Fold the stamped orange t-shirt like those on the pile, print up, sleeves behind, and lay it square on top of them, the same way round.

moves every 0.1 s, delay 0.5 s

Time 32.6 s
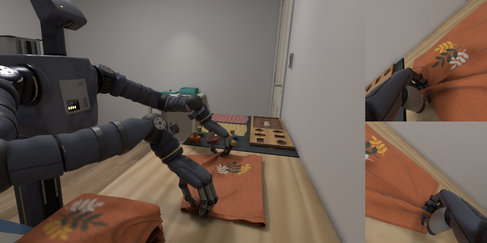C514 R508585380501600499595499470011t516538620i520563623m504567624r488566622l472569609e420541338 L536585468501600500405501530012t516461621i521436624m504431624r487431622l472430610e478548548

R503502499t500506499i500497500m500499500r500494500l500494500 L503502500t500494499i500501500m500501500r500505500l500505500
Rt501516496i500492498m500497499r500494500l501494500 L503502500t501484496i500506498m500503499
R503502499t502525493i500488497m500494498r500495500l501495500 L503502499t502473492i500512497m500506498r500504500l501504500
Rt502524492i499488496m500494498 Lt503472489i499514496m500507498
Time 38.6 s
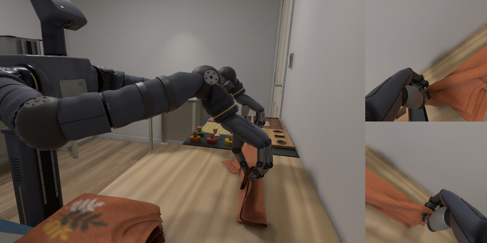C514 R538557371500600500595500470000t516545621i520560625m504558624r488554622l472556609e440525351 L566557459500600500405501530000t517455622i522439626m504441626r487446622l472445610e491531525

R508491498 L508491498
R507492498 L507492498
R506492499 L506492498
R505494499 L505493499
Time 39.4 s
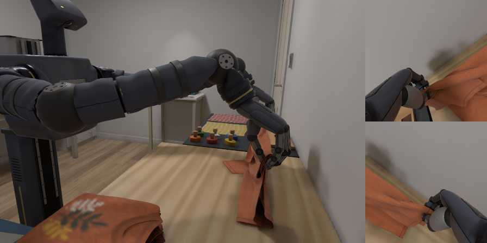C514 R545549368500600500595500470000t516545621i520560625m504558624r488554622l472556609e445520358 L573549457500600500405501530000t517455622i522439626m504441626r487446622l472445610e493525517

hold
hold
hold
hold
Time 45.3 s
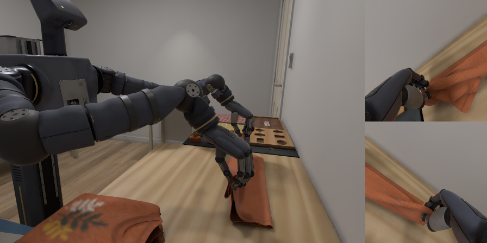C514 R528565374504600499595496470000t516545621i520560625m504558624r488554622l472556609e432531344 L556565462504600499405505530000t518455622i523439626m504441626r488446622l472446610e487538535

R495506501498500494500 L495505502498500494500
R495506502498500493500m501492497r500499500 L495506502498500494500m500511495
R495505501498500493500 L495507502498500494500
R494506501498500494500t503524487 L495506501498500493500
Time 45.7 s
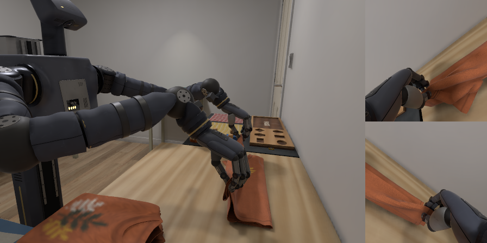C514 R527567374512599496595487470000t516545621i520560625m504558624r488554622l472556609e428534342 L555567462512599496405513530000t518455622i523439626m504441626r488446622l472446610e485541539

R495506502498500494500 L495506501498500493500r500501500
R495507502499500494500e492505496 L495506502498500494500
R495507501499500494500m500491496l500499500e492504496 L495507502499500495500
R495507501498500494500 L494507501499500495500
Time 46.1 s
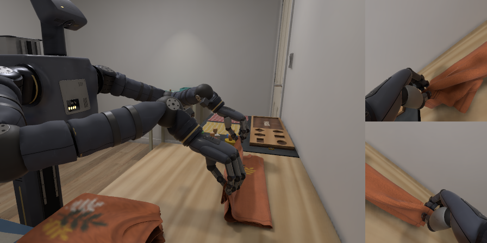C514 R525569374522597493593477471000t516545621i520561625m504558625r488554622l472556609e424537340 L553569463521597493407522529000t518455622i523439626m504441626r488446622l472446610e482545543

R494507501498500495500 L494507501498500494500
R494507502498500495500i500479492 L494507502498500494500
R494507502499500495500 L494507502499500495500
R493507503499500496500 L493507502499500497500
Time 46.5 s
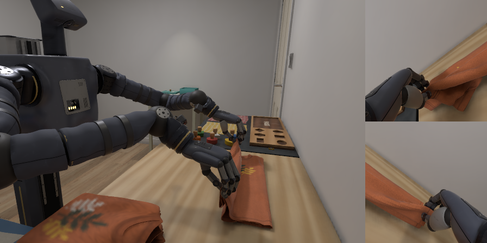C514 R523572375531595491590468472000t516545621i520561625m504558625r488553622l472556609e421539338 L551572464530595490410532529000t518455622i523439626m504441626r488447622l472446610e479548547

R492508502t503525487 L492508502499500498500
R491508502500500499500 L492507503
R491507502500500499500 L491508503500500499500
R491506503r500499500 L491506502
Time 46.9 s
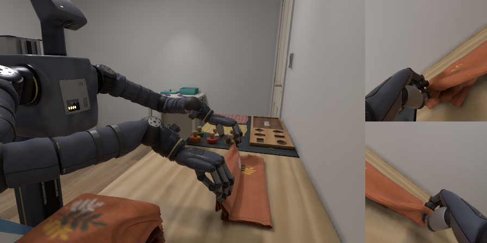C514 R521575376538592488588460472000t516545621i519560626m504558625r488553622l472555609e417543337 L549575464538592488413540528000t518455622i523439626m504441626r488447622l472446610e475551550

R492506503i500478491m501491496 L491506502
R492506502 L493505503e497499506
R493505502 L493506503e497499506
R493504502 L493504502
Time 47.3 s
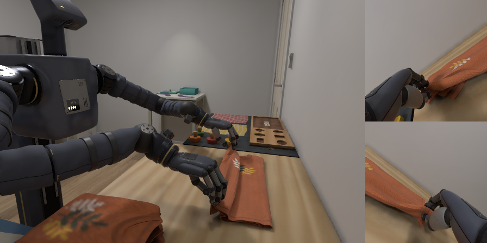C514 R518578377540591488587458473000t516545621i519561626m504558625r488553622l472555609e415545337 L546578465540591487413542527000t518455622i523439626m504441626r488447622l472446610e472553552

R496502501
L499501500
R500500500
hold
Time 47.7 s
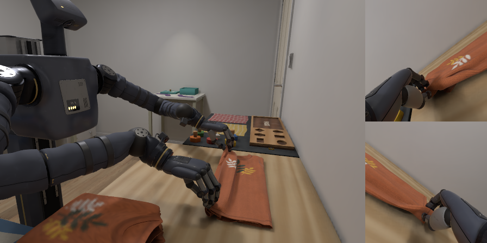C514 R514580378540591488586458473000t515545621i516561626m504558625r488552622l472555609e413547336 L542581466540591487414542527000t518455622i523439626m504441626r488447622l472446610e471553555

hold
R498501500 L498500501
R497501501 L497501501
R496502501 L496502501
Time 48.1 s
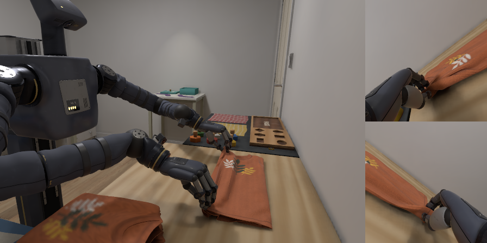C514 R513581378540591488587458473000t515545621i516561626m504558625r488552622l472555609e412547336 L541581467540591487414542527000t518455622i523439626m504441626r488447622l472446610e470554555

R496501501 L496501501
R496501501500500501500t503518492i504482494m501493497r500501500l500501500 L496500502500500501500t500482491i497518493m501509496r500500499l500499500
R497500501500500502500t501501499i504491497m500499499r500505500l500505500 L497500502500500502500t498498499i497509497m500503498r500496499l500495500
R497499501501500503500t500490502i503498499m500502500r500508500l500506500 L497500501501500503500t497510503i498502499m500499500r500493500
R497499501501500503500t498487502i501500499m500503500r500508500l500506500 L497499501501500503500t498513503i499501499m500498500r500492500l499492500
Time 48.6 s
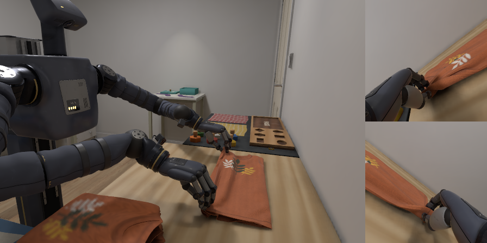C514 R512581379540591488587458473000t515545621i516561626m504558625r488552622l472555609e411548336 L540582467540591487414542527000t518455622i523439626m504441626r488447622l472446610e470554555

R497499501501500503500t498486503i501504500m500506501r500507500l500506500 L497499500501500503500t498515502i500498499m500496499r500493500l500494500
R497499501501500503500i501505501r500505500l500505500 L497499501501500503500t499509501m500497500r500497500l501495500
R497499501501500503500t500494500i500505500m500505500r500505500l500506500e502494499 L497499501501500503500t500506500i500495500m500495500r500495500l501494500
R497500501501500503500t501498500 L497499501501500503500t500502500
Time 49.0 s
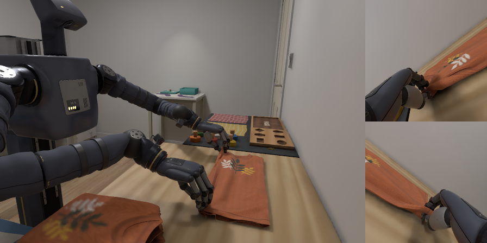C514 R511582379538591488587460473000t517544622i520560626m504558625r488555622l472557609e411547336 L539582467538591488413540527001t517456622i521439626m504441626r488445621l472443610e470553556

R497500501501500503500t501497500i500505500m500504500r500504500l500505500 L497500501501500503500t500503500i500494501m500495500r500495500l500494500
R497499501501500503500r500503500 L497500501501500503500i500496500
R497498500501500503500t500495500i500505500m500505500r500505500l500505500 L497499501501500503500t500505500i500495500m500495500r500495500l500495500
R497499500501500503500t500497500i500503500m500503500r500503500l500503500 L497499501501500503500t500503500i500498500m500498500r500497500l500498500
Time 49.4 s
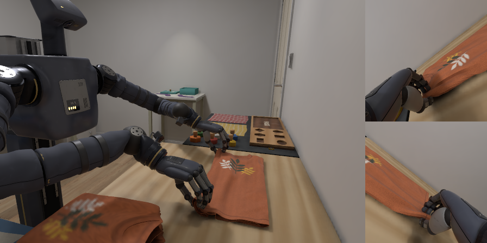C514 R509582380534593489589464472019t514529625i521563626m504563626r488563622l472565609e412546335 L537582468534593489411536528018t515471625i521438625m504437625r488437622l472436610e470552556

R497500501501500503500t500495500i500505500m500505500r500505500l500505500 L497499501501500503500t500506500i500495500m500495500r500494500l500495500
R497500501500500503500t500497500i500503500m500503500r500503500l500503500 L497499501501500503500t500503500i500497500m500497500r500497500l500497500
R497499501501500503500t500494500i500506500m500506500r500506500l500506500 L497499501501500503500t500506500i500494500m500494500r500494500l500494500
R497499501501500503500t500497500i500502500m500502500r500502500l500502500 L496499500501500503500t501502500i500497500m500498500r500498500l500498500
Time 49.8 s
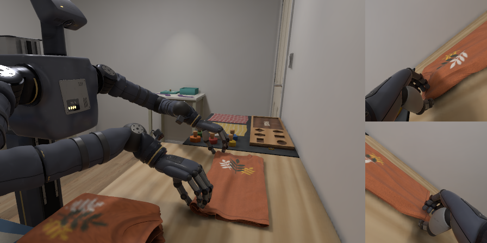C514 R508582380530595491591468472026t515526625i521568625m504568625r488568622l472570609e412544335 L536582468530595491410532529027t515474625i521432625m504432625r488432622l472430610e471551556

R497499501501500503500t500494500i500506500m500506500r500506500l500506500 L496499500501500503500t501506500i500494500m500494500r500494500l500494500
R497500501501500503500t500497500i500502500m500502500r500502500l500502500 L497500501501500503500t500503500i500498500m500498500r500498500l500498500
R497500501501500504500t500494500i500506500m500506500r500506500l500506500 L498500501500500503500t500507500i500494500m500494500r500494500l500494500
R497499501t500497500i500502500m500502500r500502500l500502500 L497499501500500503500t500503500i500498500m500498500r500498500l500498499
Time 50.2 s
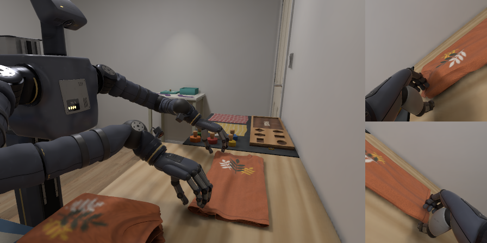C514 R507581380526596492592473471036t515521625i521572625m504573625r488573622l472575609e412544335 L534581469526596492408527529036t514479625i521428625m504428625r488427622l472425610e471550556

R497499501501500503500t500494500i500506500m500506500r500507500l501505500 L497499501501500504500t500506500i500493500m500493500r500494500l500495500
R497499501501500504500l500504500 L497499501501500504500l500495500
R498495500501500504500i500504500m500504500 L498495500501500504500i500496500r500496500l500497500
R499490500501500505500 L499490500502500505500l500498500
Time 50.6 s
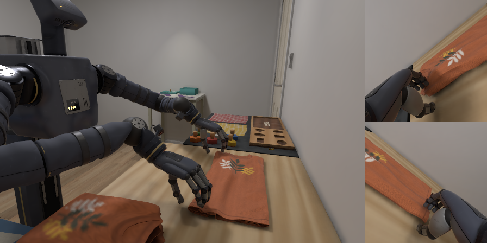C514 R505581381521597494593478471046t515516625i521577625m504578625r487578622l472580610e413543335 L533581469522597494407523529046t515484625i521423625m504423625r488422622l472420610e472550556

R500484500502500506500 L500485500502500505500
R500481501502500506500 L500482500502500506500
R499479500501500505500 L500479500502500506500
R499477500501500505500 L499476500502500506500
